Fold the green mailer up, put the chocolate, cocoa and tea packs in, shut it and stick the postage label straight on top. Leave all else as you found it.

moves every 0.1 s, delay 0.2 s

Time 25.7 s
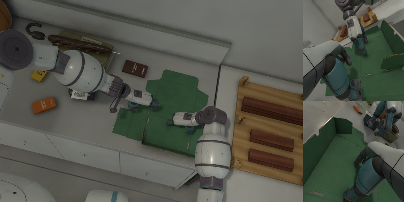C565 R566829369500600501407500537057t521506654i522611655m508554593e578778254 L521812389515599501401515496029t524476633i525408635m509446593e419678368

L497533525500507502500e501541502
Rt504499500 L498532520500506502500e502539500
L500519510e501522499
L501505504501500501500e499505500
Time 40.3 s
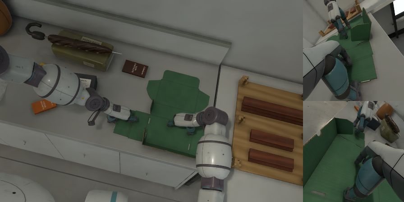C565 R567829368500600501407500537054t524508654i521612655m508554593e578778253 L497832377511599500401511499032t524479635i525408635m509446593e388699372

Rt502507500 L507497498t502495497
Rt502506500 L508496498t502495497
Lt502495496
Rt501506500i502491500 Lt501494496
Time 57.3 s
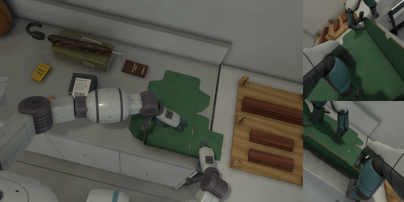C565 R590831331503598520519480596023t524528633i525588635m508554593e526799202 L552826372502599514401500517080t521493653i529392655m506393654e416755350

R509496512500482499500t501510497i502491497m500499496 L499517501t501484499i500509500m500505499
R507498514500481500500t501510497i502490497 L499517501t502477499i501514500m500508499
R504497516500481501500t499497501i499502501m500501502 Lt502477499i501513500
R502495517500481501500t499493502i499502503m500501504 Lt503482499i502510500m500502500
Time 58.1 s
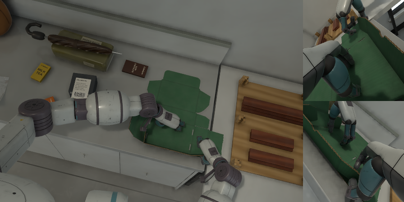C565 R592829341495598520473480594017t524530633i526580635m509554593e557787207 L552827371503599513401501516068t519485653i528395654m506399654e416756349

R494496516500482501500t502517494m500500496 Lt503500501i501501501
R492496514500482500500t501513496i502491498m500500496 Lt503500501
R489496513500482500500t498497502i497512507m500499504 Lt503501501
R488497513500482501500t498494504i497515508m500499506 Li502499500m500499500
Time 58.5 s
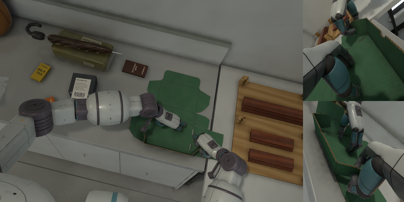C565 R588827346490598518448480583000t526543630i529566628m509555588e567783216 L552827371504599513401501516070t519487653i528396654m506396654e416756349

R487498512500481501500t498492504i496516507
R487499510499481501500t499494503i499505502 Lt503502500
R486500507499482501500i500499499
R485500505500482500500 L497517502500501501500
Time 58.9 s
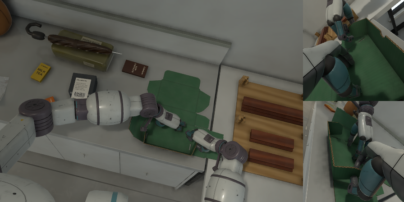C565 R582826350485598514428479566011t523536634i526581637m509554593e574780225 L552827371503599513401501517071t519487653i528396654m506395654e417756349

R480501503500482500500m500501500
R474502501499482501500t501502499
R469506494499482501500
R467508487499483501500t501504499
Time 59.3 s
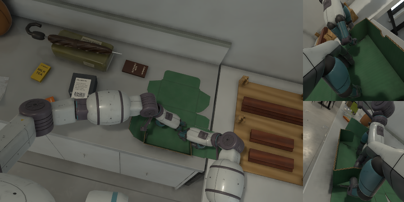C565 R572826350482598510413480544013t523534635i526579635m509554593e577778232 L552827371503599513401501517071t519487653i528396654m506395654e417756349

R475508486499488500500
R489505491500494500500t502500499i500503500
R507504508500502501500t501494499i499506500
R522503523500509501500t501489499i499509500
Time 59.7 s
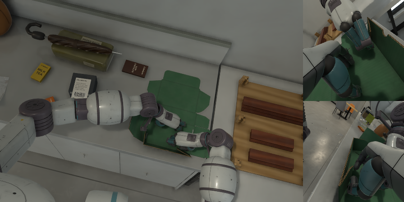C565 R562828344481598506406480528010t524537634i526579635m509555593e577778230 L552827371503599513401501517071t519487652i529396654m506395654e417756349

R532506526499513501500t500489500
R534508519500515500500
R528507509500515500500t500499500
R522503505500515500500t500502500e493506492
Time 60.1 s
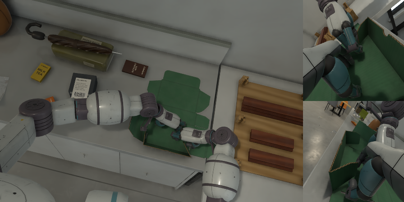C565 R572831352481598509412479542026t525525633i525588635m508555593e577779235 L552827372503599513401501517071t520487653i528395654m506395654e417756349

R516502502500514500500
R515502500500514499500
R515501501500515500500
R513500499499513500500t500499500i499503500
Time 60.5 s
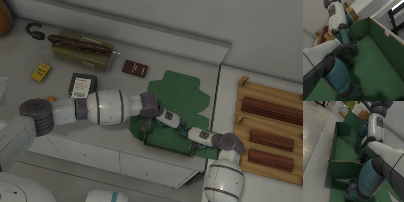C565 R580831353483598513422479559024t524527633i525588635m509555593e574781231 L552827372503599513401501516071t520486653i528395654m506395654e417756349

R509483497499505499500t500496500i499504500
R504464496499497498500
R504455498499493498500
R506458503498492498500
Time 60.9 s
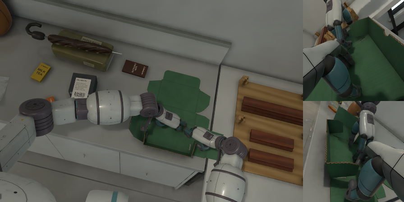C565 R584823352486598514427480565028t524524633i524592635m509555593e576779227 L552827372503599513401501517071t520487653i528395654m506395654e417756349

R515471518498492499500
R523488532498491499500
R528502540498491499500
R528509541498492499500
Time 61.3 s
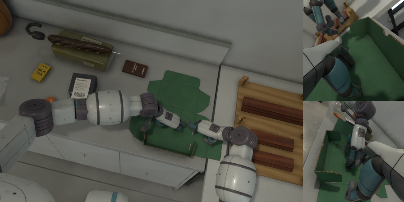C565 R589810358487599510419484556030t524524633i524592635m509555593e585771238 L552827371503599514401501516071t520487653i528395654m506395654e417756349

R526519537498493498500
R523527532499493498500
R520536526499492498500
R516538520499493497500
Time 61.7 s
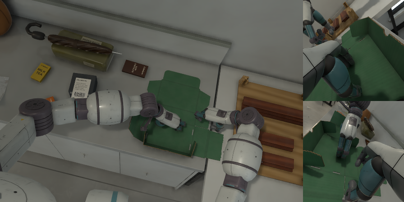C565 R599817373488599506413486547030t525524633i524592635m509555593e588767261 L552827372503599514401501517071t520487653i528395654m506395654e417756349

R510526512499496497500
R504511505
R501503501
hold
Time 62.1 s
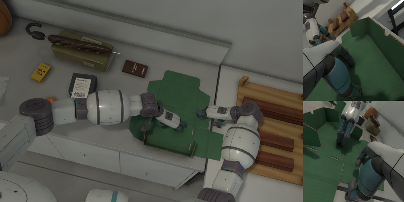C565 R603827379489599504409489540030t525524633i524592635m509555593e586766272 L552827372503599513401501517071t520487653i528395654m506395654e417756349

R501503501500500500500
hold
R501506502
R501514503
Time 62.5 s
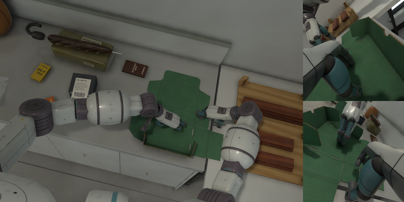C565 R603827379490599505409489540030t525524633i524592635m509555593e586766272 L552827372503599513401501517071t520487653i528395654m506395654e417756349

R501520504500499500500
R501521505
R502516504
R500508503500500500500
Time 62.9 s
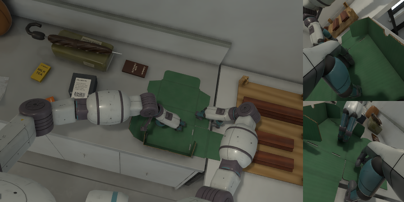C565 R603834380490599505409489540030t525524633i524592635m509555593e584767275 L552827372503599513401501517071t520487653i528395654m506395654e417756349

R497503502
R492503503t499500501 L499517500
R491503503 L500517500
R495503503
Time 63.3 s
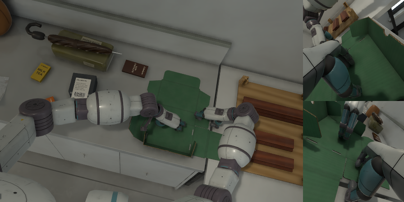C565 R601835380490599505409489540030t524523633i524592635m509555593e583768275 L553827371503599514401501517072t520487653i528396654m506395654e417756349

hold
R498503502t501502500
R498502502t501502499
R498501502
R498500503t501503498
R498499503
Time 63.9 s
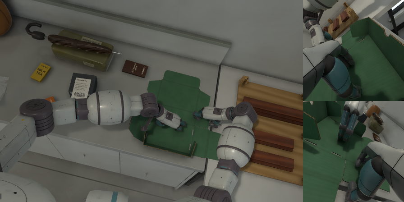C565 R600834380490599505409489539031t523522634i524592635m509555593e583768275 L553827371503599513401501517072t520489653i528397654m506395654e417756349

R498498502
R497497502t501504498
R497497502
R496497503t501504497
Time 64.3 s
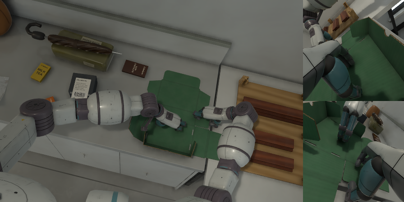C565 R600833380490599505409489539031t524522634i524592635m509555593e584768274 L553827371503599513401501517072t520489653i528397654m506395654e417756349

R495498503
R495498503t502504497
R494498503
R493497503t502504497
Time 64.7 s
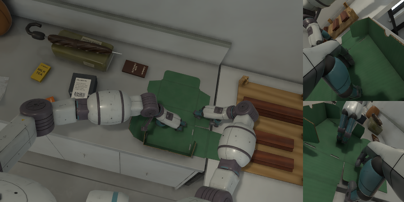C565 R600831381490599505409489539030t524523634i524592635m509555593e584767274 L553827371503599513401501517073t520489653i528398654m506395654e417756349

R492496503
R491494503t501505497
R488493504
R486491505
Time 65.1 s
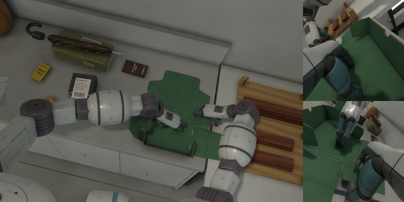C565 R599828381490599505409489539030t524523632i524592635m509555593e585767273 L553827371503599513401501517073t520489653i528398654m506395654e417756349

R482492506t501503500
R480493506
R477496507
R476499508t501499503
